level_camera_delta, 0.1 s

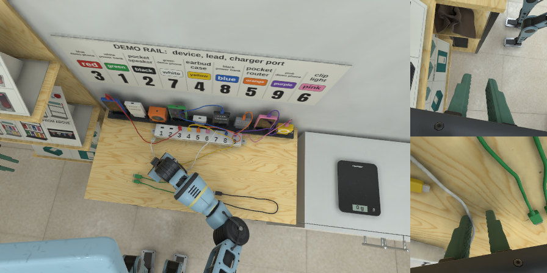R -202 1102 218, -34 91 25, -60 0 -80, 22. L -711 955 190, 40 91 -11, -24 -1 -97, 22. Base. Camera 1123, 0 95 30, 100 0 0

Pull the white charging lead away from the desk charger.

R504480498500500500500 L500500500
